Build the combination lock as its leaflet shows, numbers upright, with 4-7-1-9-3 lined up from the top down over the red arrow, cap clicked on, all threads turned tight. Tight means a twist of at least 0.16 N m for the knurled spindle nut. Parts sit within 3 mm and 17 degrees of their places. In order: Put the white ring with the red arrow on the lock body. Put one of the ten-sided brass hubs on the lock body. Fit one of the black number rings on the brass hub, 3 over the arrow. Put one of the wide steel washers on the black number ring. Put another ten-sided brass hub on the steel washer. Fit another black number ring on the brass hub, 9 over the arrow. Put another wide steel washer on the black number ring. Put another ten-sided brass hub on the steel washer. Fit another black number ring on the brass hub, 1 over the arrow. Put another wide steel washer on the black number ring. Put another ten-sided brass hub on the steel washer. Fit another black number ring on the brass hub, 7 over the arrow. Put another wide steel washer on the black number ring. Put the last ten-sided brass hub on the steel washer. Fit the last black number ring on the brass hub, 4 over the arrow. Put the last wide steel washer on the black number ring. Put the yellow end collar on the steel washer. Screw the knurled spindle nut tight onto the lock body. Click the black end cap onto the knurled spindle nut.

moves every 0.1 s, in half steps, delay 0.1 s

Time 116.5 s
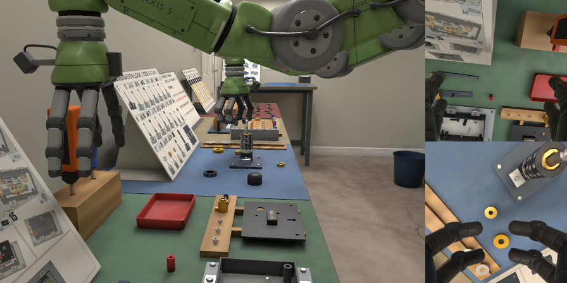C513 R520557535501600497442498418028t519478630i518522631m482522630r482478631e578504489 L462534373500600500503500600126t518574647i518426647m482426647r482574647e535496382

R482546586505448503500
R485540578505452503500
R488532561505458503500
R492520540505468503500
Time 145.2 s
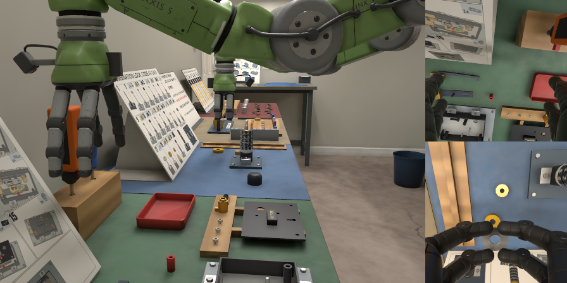C513 R515550530499600501489501401004t519490630i518509630m482509631r482490631e578503485 L462534373500600500503500600126t518574647i518426647m482426647r482574647e535496382

R539470418
R539476418
R538482423
R533488430
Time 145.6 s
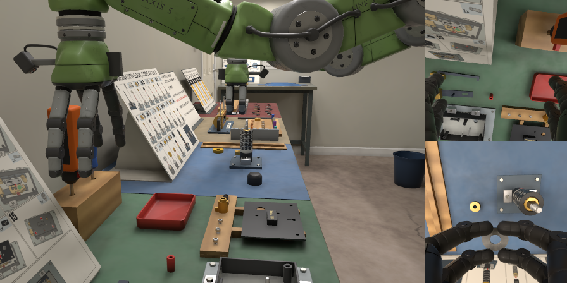C513 R523544513499600501489501401004t519490630i518509630m482509631r482490631e589503475 L462534372500600500503500600126t518574647i518426647m482426647r482574647e535496382

R524496447
R517500467
R510500484
hold
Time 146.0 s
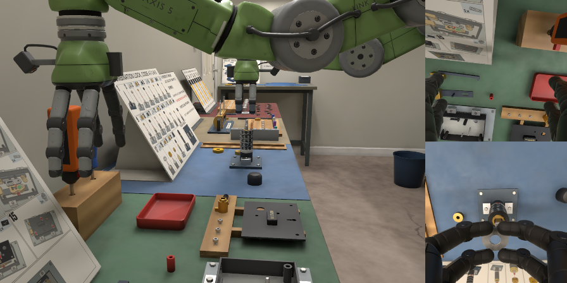C513 R527543503500600500489500401004t519490630i518509630m482509631r482490631e594503471 L462534372500600500503500600126t518574647i518426647m482426647r482574647e535496382

hold
R502512500
R502524500500502500500
R502528500
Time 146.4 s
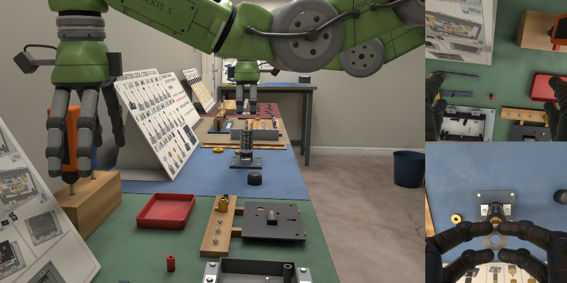C513 R527544503500600500489500401004t519490630i518509630m482509631r482490631e594505471 L462534372500600500503500600126t518574647i518426647m482426647r482574647e535496382

R502526500500500500500
R502524500
R502522500
R502522500
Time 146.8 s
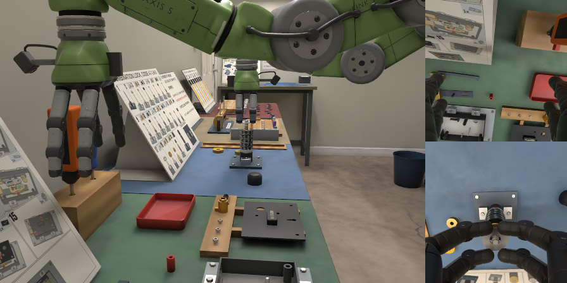C513 R527550503500600500488500401004t519490630i518509630m482509631r482490631e594508471 L462534372500600500503500600126t518574647i518426647m482426647r482574647e535496382

R504520497r500505498
R504512499t500499499i500499498m500499498r500502498
R502504500t500494501i500506500m500506500r500495500
Rt500491501i500510500m500511500r500491500
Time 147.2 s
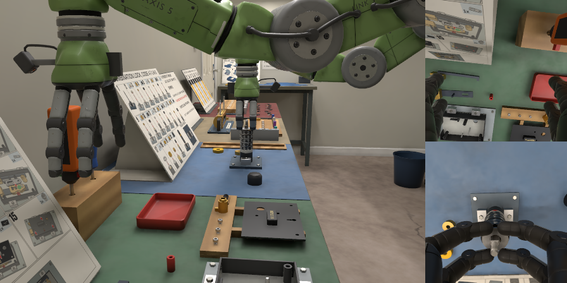C513 R527554503500600500488500401004t519489630i518509630m482509630r482490630e595509471 L462534372500600500503500600126t518574647i518426647m482426647r482574647e535496382

R502500500t500491501i500511501m500512501r500489501
hold
Rm500503500r500497500
Ri500501500
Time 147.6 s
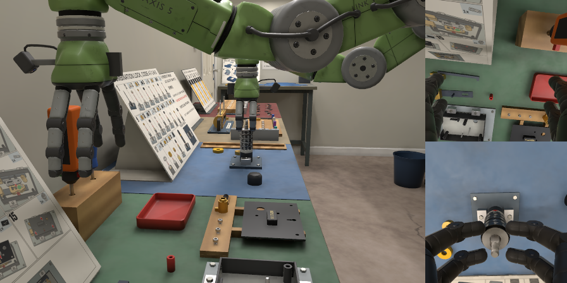C513 R527554503500600500488500401024t519480631i518520631m482521631r482480631e595510471 L462534372500600500503500600126t518574647i518426647m482426647r482574647e535496382

R502492500t500497500i500502500m500502500r500498500
R502476500i500502500
R497460509500494500500m500502500
R488448524500484500500
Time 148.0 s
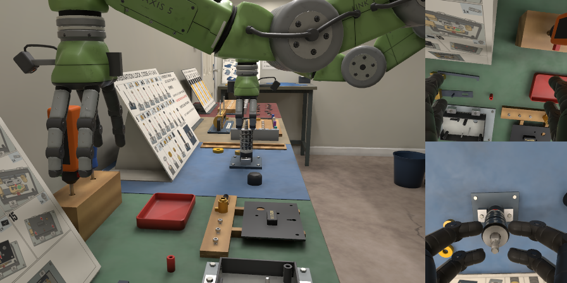C513 R527550503500600500489500401029t519477631i518522631m482522631r482478631e594507471 L462534372500600500503500600126t518574647i518426647m482426647r482574647e535496382

R477460544500470500500
R464498567500458500500
R459532580500448500500
R459550580500442502500
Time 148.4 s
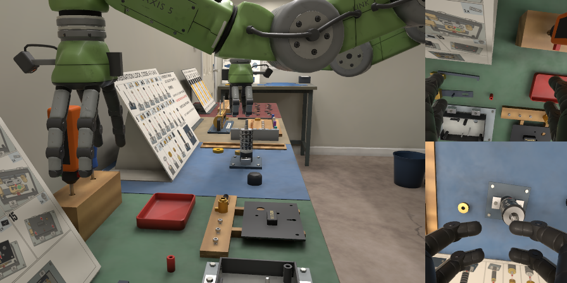C513 R521546514501600499514499401030t519477631i518523631m482523631r482477631e583503479 L462534372500600500503500600126t518574647i518426647m482426647r482574647e535496382

R462560575500440502500
R465566569502440502500
R468566562503442504500
R474564551503446504500
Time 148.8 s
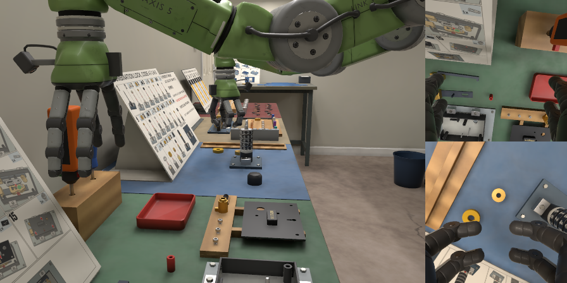C513 R512560530502600499556498417030t519477631i518523631m482523631r482477631e573503488 L462534373500600500503500600126t518574647i518426647m482426647r482574647e535496382

R482554537503452504500
R489540522503464504500
R496526511503478504500
R500512502501490504500
